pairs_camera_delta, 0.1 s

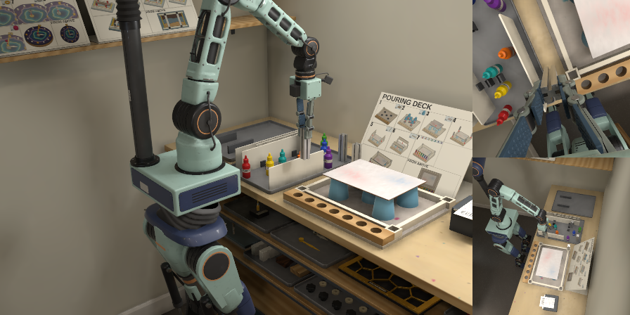R 229 -88 1755, 5 92 38, 50 31 -81, 23. Base. Camera 1647, -4 -93 -37

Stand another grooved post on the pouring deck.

position x=-10 y=+38 z=-33 rotation rx=-1.0 ry=-5.3 rz=-1.5 grip=-12 | base forward=+0 left=+0 turn_left=+0.0
